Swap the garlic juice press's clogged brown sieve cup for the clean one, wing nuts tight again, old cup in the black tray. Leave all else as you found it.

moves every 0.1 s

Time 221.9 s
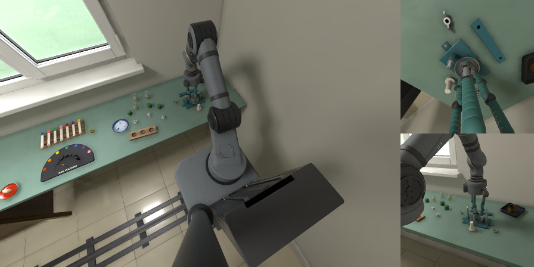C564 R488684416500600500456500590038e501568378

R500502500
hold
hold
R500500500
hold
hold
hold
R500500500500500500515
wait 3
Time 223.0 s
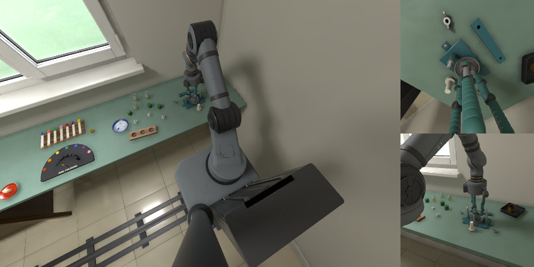C564 R488684416500600500456500590038e501568378

hold
hold
hold
hold
hold
R500498500
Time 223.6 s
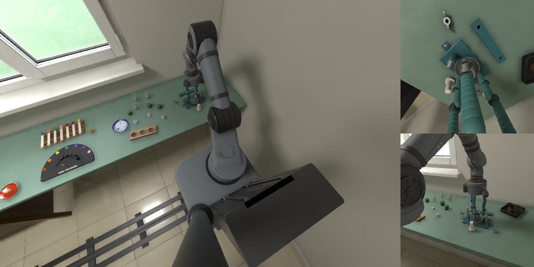C564 R488684416500600500456500590053e501568378

R500494500
R500490500
R502488496500500500485
R506486487
R512487476
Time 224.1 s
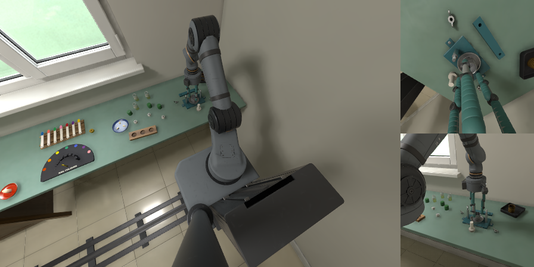C564 R490678412500600500456500590045e503563374

R518491466
R520497463
R515504471
R509507482
R504505492
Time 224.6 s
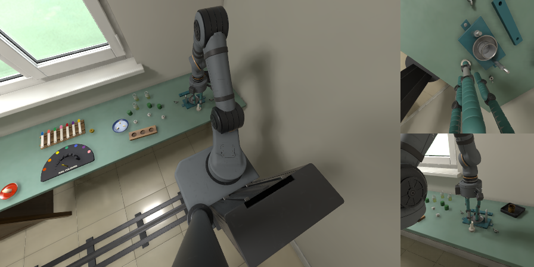C564 R497678398500600500456499590038e508555368

hold
hold
hold
R500504500
R500508500
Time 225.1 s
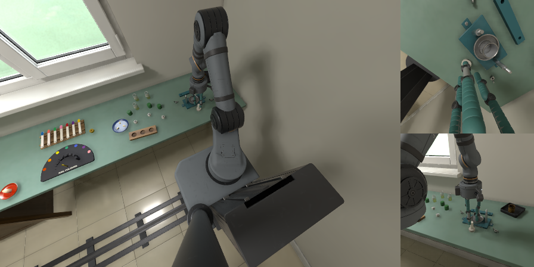C564 R497680398500600500456500590038e508556368

R500510500
R500510500
R500509500
R500507500500500500488
R500505500
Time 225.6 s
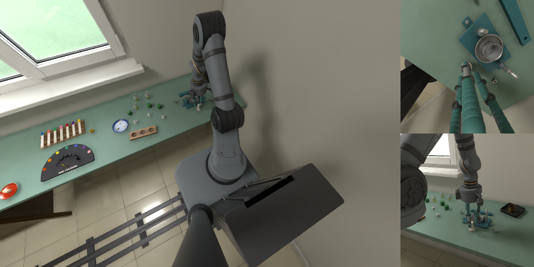C564 R497684398500600500456500590035e507559371

hold
R500501500
R500500500500500500474
hold
hold
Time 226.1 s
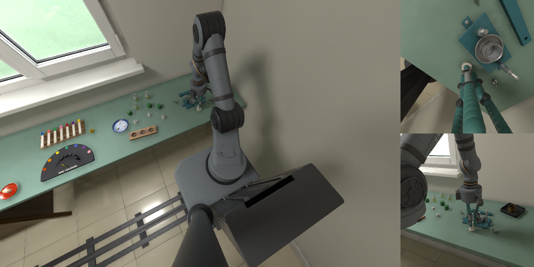C564 R497685398500600500456500590016e506559372

hold
hold
hold
hold
hold
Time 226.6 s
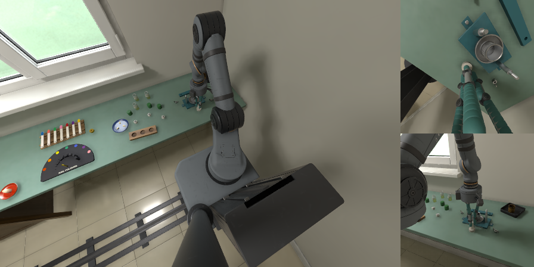C564 R497685398500600500456500590015e506559372

hold
R500497500
R500494500
R500495500
hold
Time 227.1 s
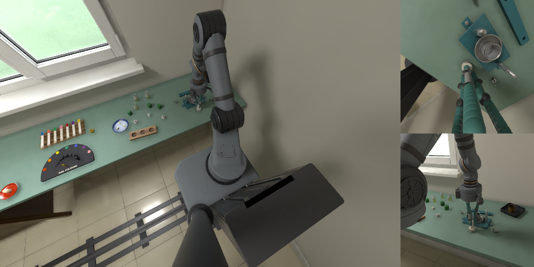C564 R497683398500600500456500590015e507558371

hold
R499491501
R498481503
R494471511
R489468521
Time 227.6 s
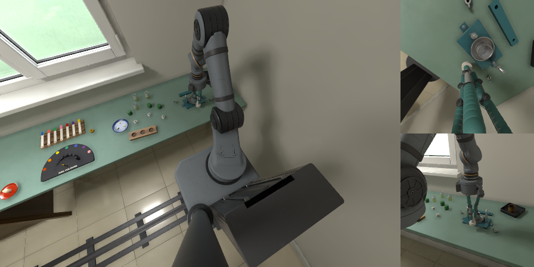C564 R496676400500600500456500590015e508554367

R484473531
R481483537
R484496531
R489505521
R495505511
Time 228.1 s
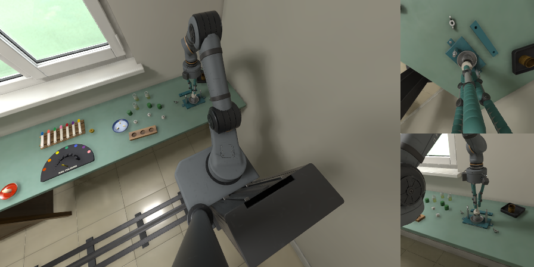C564 R489669415500600499456501590015e504559371

hold
hold
hold
R500501500
R500503500
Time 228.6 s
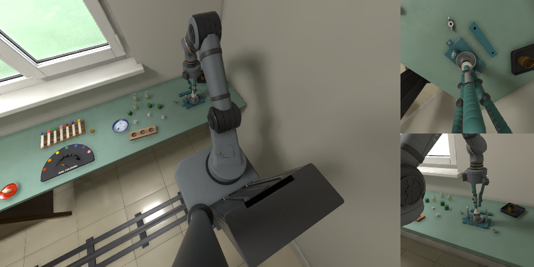C564 R488669416500600500456500590015e504560372

R500504500
R500505500
R500505500
R500505500
R500505500
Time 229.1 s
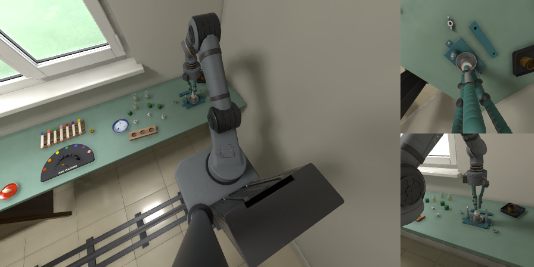C564 R488672416500600500456500590015e503561373

R500505500
R500505500
R500505500
R500505500
R500505500
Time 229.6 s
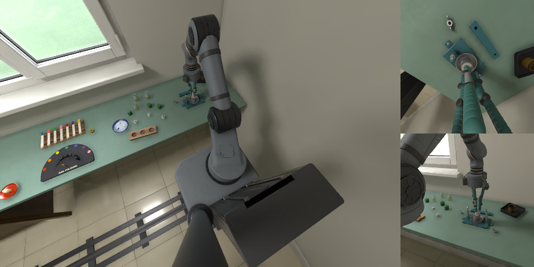C564 R488675416500600500456500590015e503562374

R500505500
R500505500
R500505500
R500505500
R500505500
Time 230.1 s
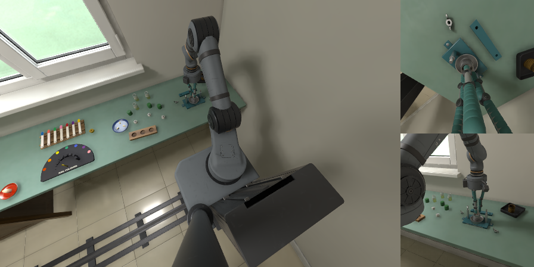C564 R488678416500600500456500590015e502564375

R500505500
R500505500
R500505499
R500505499
hold
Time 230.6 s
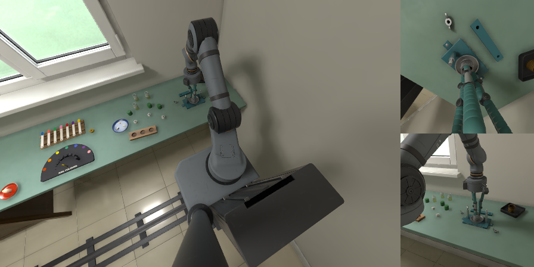C564 R488680416500600500456500590015e502565376

R500501500
hold
hold
R500501500500500500516
hold
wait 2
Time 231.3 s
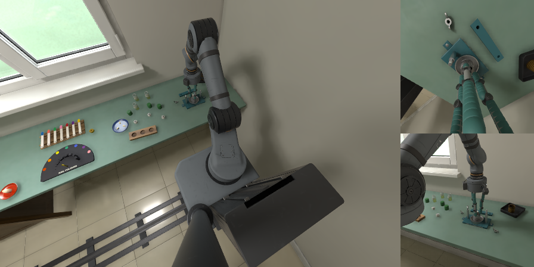C564 R488680416500600500456500590031e502566376

hold
hold
R500498500
R500496500
R500493500
R500490500
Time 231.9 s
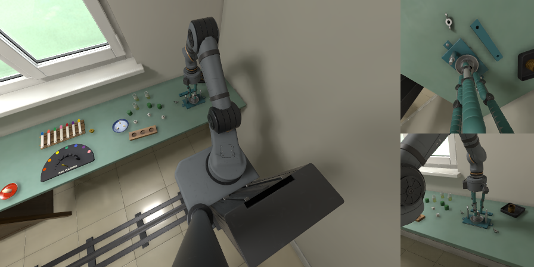C564 R488679416500600500456500590031e502565376

R497488506500500500528
R491487517
R484492529
R477502539
R476516541
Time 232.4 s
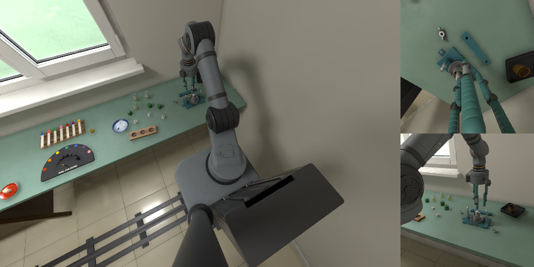C564 R482674427500600500456500590050e498571380

R479529537
R486534526
R493531514
R497521506
R499510502
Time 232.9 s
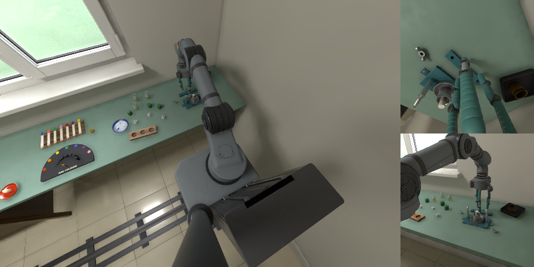C564 R476689438501600499456501590059e493594387

hold
hold
hold
R501503501
R501505501
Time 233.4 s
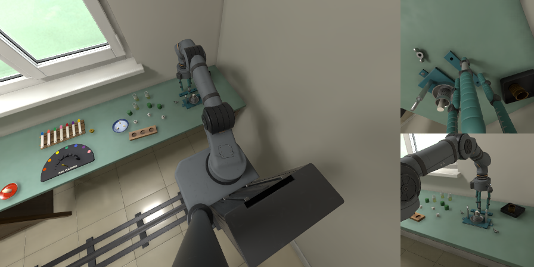C564 R476690439500600500456500590059e493594387

R501507501
R500508500
R500507500
R500506501500500500487
R500504501
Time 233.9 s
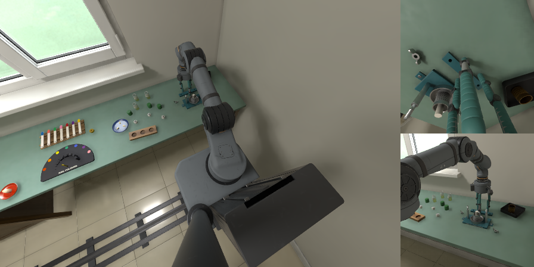C564 R476693439500600500456500590058e493597388

R500503500
hold
hold
R500500500500500500460
R500500500500500500460
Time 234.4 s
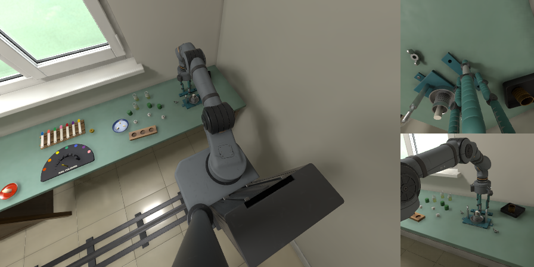C564 R476694439500600500456500590043e493597388

R500500500500500500460
R500500500500500500462
hold
hold
hold
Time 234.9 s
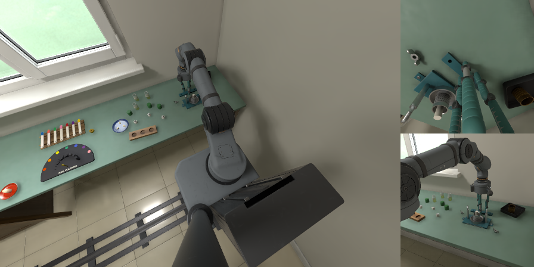C564 R476694439500600500456500590036e493597388

hold
R500499500
R500496500
R500494500
R500495500
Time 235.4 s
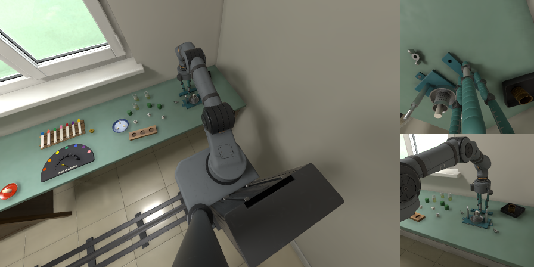C564 R476693439500600500456500590036e493596387

hold
hold
hold
R501491499
R502482496
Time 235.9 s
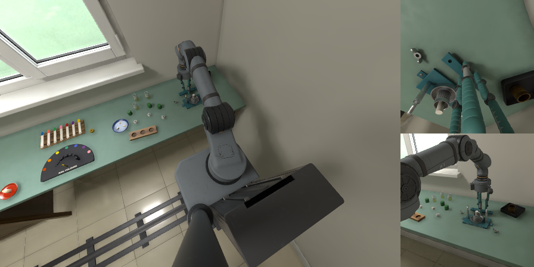C564 R476691439500600500456500590036e493595387

R505471490
R509464484
R513461477
R516464471
R518469467
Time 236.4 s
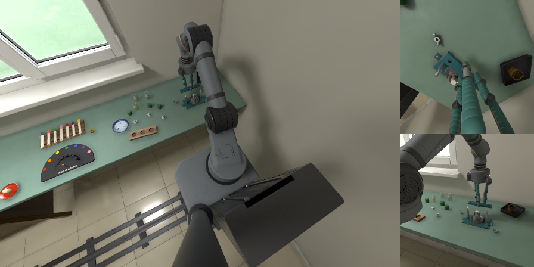C564 R482672428500600501456499590036e498572380

R518476467
R514489473
R510500481
R505504491
hold
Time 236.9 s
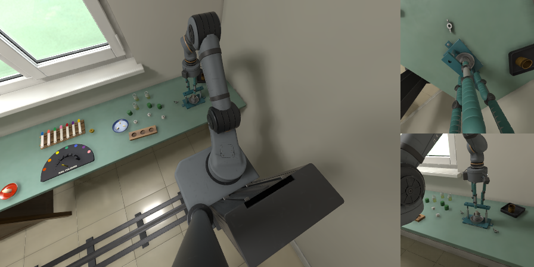C564 R488668417500600500456500590036e503560372

hold
hold
hold
R500502499
R500504499
R500505499
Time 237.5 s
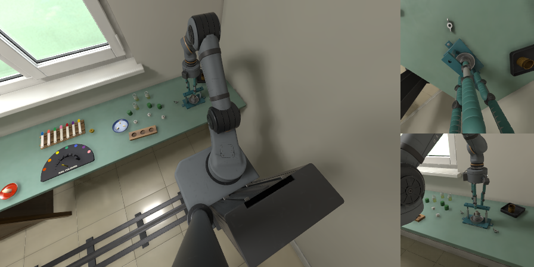C564 R488669417500600500456500590036e503561373

R500504500
R500504500
R500505500
R500505500
R500505500
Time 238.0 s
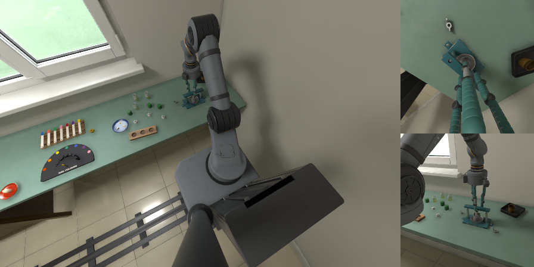C564 R488672417500600500456500590036e503562374

R500505500
R500505499
R500504499
R500505500
R500500500500500500500
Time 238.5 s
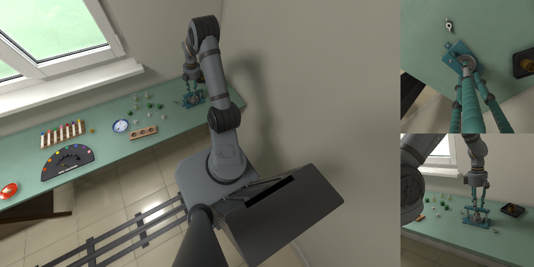C564 R487674418499600500456500590036e503563375

hold
hold
hold
hold
hold
hold
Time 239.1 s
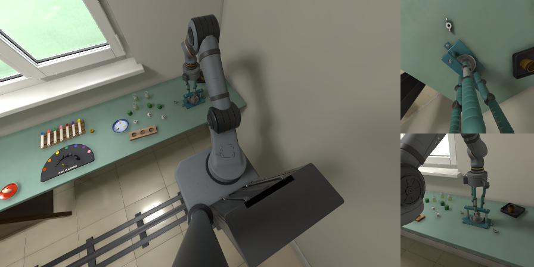C564 R488674417499600500456500590036e503563374

R501500500500500499500
R501501501
R500501501500499500500
R499500500
R499499499500500500500
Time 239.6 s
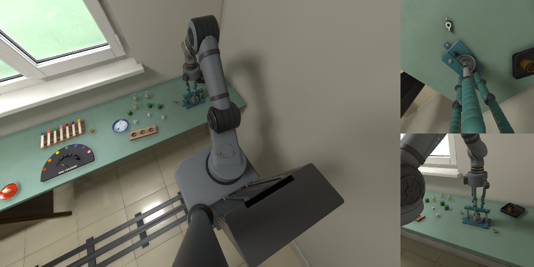C564 R488674417500600500456500590036e502563375

R499499498500501500500
R500500498
R501500498500499500500
R502500499
R502500499499500500500
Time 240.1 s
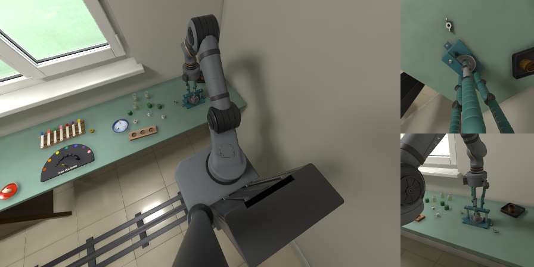C564 R488674417500600500456500590036e502562374

R502500500
R501500501
R500501500
R500503499
R500504499
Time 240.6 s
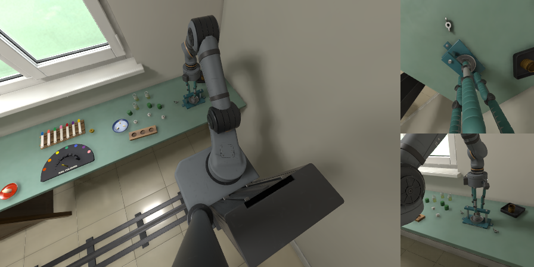C564 R488675417500600500456500590036e502563375

R500504499
hold
hold
R500501499500500500516
hold
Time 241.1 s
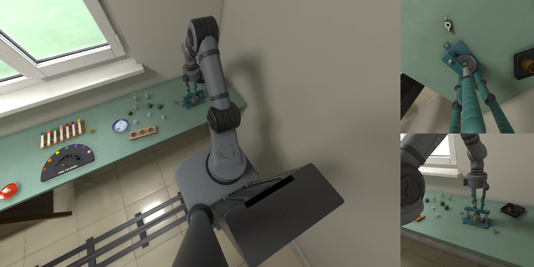C564 R488676417500600500456500590040e502564375

hold
hold
R500499501
R500495501
R499490500500500500487
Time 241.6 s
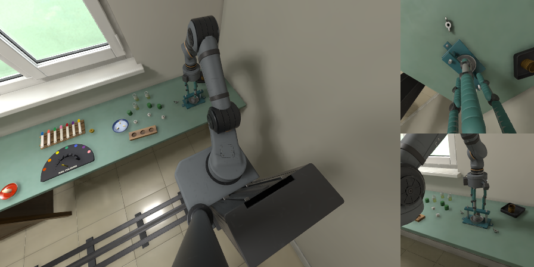C564 R488675417500600500456500590052e502564375

R491485499500503500500
R480482498500507500500
R466484496500512499500
R455491494500515499500
R450503494500517500500
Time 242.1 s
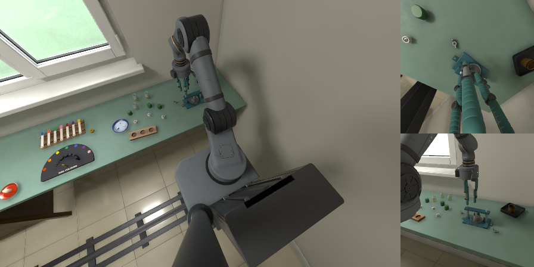C564 R471668416500600500474500597039e494561371

R452516495500518500500
R462530496500518500500
R473540497500517500500
R486538498501514501500
R494530500501511501500
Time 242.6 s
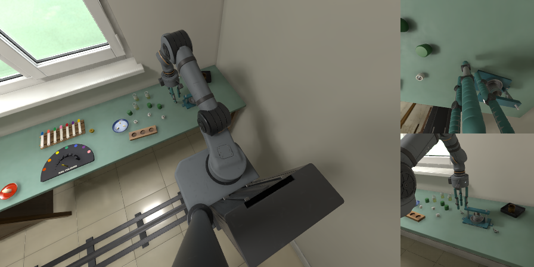C564 R456684414500600500504500600039e479573374

R500517500501507501500
hold
hold
R500500500500500500500
hold
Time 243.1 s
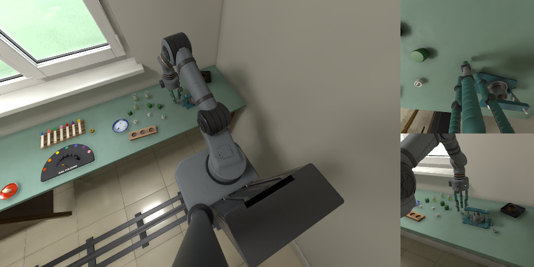C564 R456687414500600500509500600039e478576375

hold
R500503500
R500507500
R499511500
R499512500
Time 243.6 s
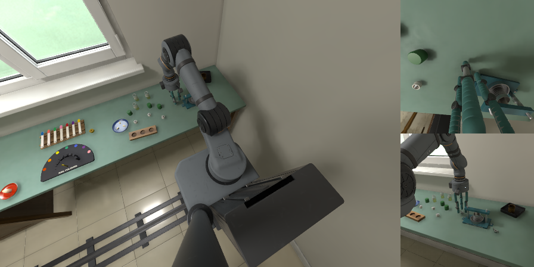C564 R455691414500600500509500600039e478578375

R500511500
R501508500500500500487
R500505501
R500503501
hold
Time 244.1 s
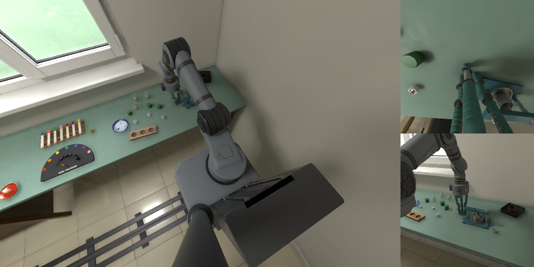C564 R456694414500600500509500600026e477581377

hold
hold
R500500500500500500474
hold
hold
hold
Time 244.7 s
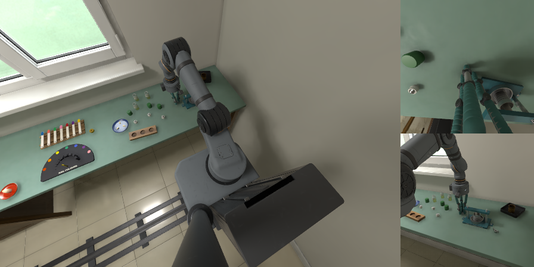C564 R456694414500600500509500600018e477581377

hold
hold
hold
hold
R500498500
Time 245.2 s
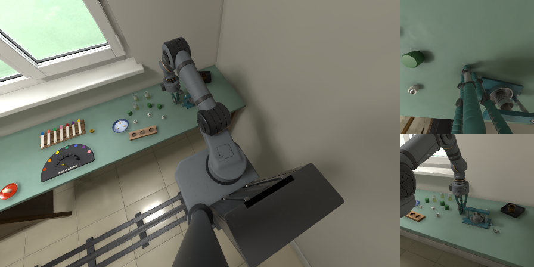C564 R456694414500600500509500600016e477581377

R500495500
R500494500
hold
hold
hold
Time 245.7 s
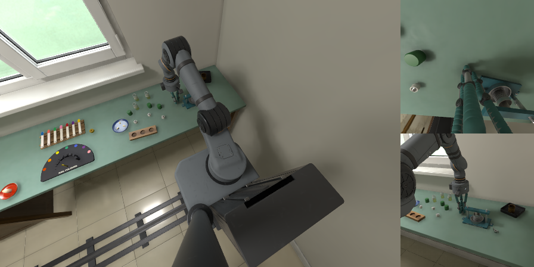C564 R456692414500600500509500600016e478579376

R500492500
R501482500
R505471499
R510463498
R518460496
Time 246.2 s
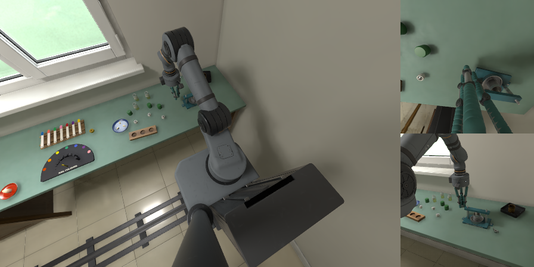C564 R459679413500600501509499600016e481571373

R525462495
R532470494
R535479493
R529492494
R520501496
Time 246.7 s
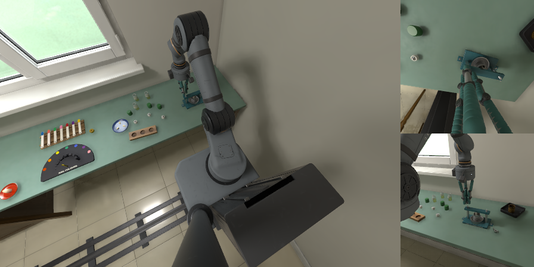C564 R474667410500600500509500600016e493558368

R509504498
hold
hold
R500500500
hold
R501503500
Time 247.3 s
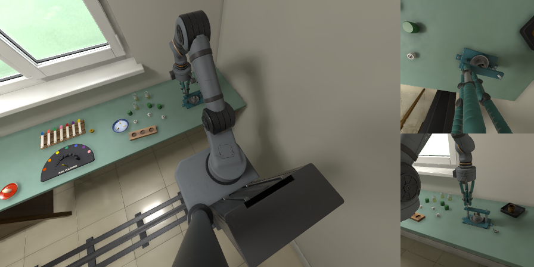C564 R476668410500600500509500600016e494558368

R501504500
R500505500
R500505500
R500505500
R500500500
